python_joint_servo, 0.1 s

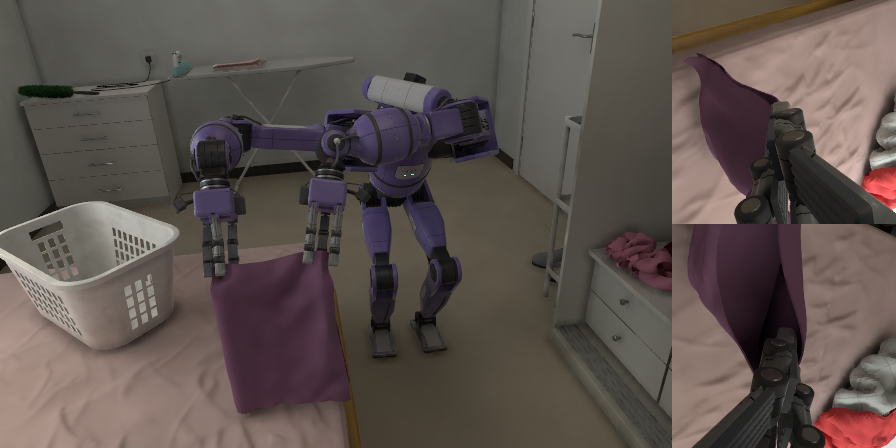R joints 150 111 -100 84 98 -63 -86, 726 -545 836, 56 -1 -83, 83 0 56, 0. L joints 156 14 -91 60 82 -69 -10, 726 -331 836, 55 -21 -81, 83 0 56, 0. Torso joints 127. Camera 1687 -349 1375, -90 5 -43, 9 99 -7
right.servo_j([2.621, 1.938, -1.740, 1.470, 1.708, -1.100, -1.494])
right.gripper.move(0.000)
left.servo_j([2.724, 0.250, -1.580, 1.052, 1.438, -1.205, -0.173])
left.gripper.move(0.000)
torso.move(0.127)

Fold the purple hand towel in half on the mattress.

left.servo_j([2.724, 0.252, -1.580, 1.055, 1.438, -1.204, -0.172])
